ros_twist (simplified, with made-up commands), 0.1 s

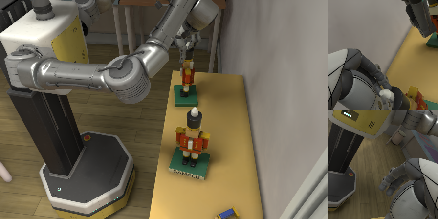R 530 31 323, 0 0 -100, -89 47 0, 59, tips 12 13 134, 26 88 135, 6 88 135, -11 44 71. L 569 175 301, 1 -1 -100, -86 50 -2, 12, tips 16 -36 134, 26 -65 135, 6 -64 135, -11 -47 60. Base. Camera 689 -835 899, -16 70 -70, 98 21 -1

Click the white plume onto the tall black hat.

right_twist: {linear: {x: 0.000, y: 0.000, z: 0.000}, angular: {x: 0.00, y: 0.00, z: 0.00}}
right_gripper: {position: 0.059}
right_thumb: {thumb_x: 0.000, thumb_y: 0.000, thumb_z: 0.000}
right_index: {index_x: 0.000, index_y: 0.000, index_z: 0.000}
right_middle: {middle_x: 0.000, middle_y: 0.000, middle_z: 0.000}
right_ring: {ring_x: 0.000, ring_y: 0.000, ring_z: 0.000}
left_twist: {linear: {x: -0.004, y: 0.000, z: -0.032}, angular: {x: 0.00, y: 0.00, z: 0.00}}
left_gripper: {position: 0.000}
left_thumb: {thumb_x: 0.000, thumb_y: 0.000, thumb_z: 0.000}
left_index: {index_x: 0.000, index_y: 0.000, index_z: 0.000}
left_middle: {middle_x: 0.000, middle_y: 0.000, middle_z: 0.000}
left_ring: {ring_x: 0.000, ring_y: 0.000, ring_z: 0.000}
cmd_vel: {linear: {x: 0.000, y: 0.000}, angular: {z: 0.00}}
